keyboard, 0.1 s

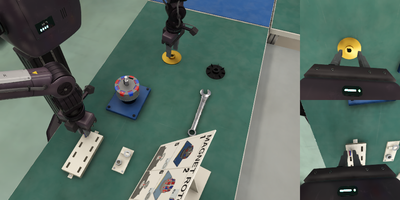R -243 762 396, 0 100 0, 93 0 -38, 15. L 90 766 800, 0 100 0, -57 0 -82, 48. Base. Camera 812, -1 82 57, 100 1 0

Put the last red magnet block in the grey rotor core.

-
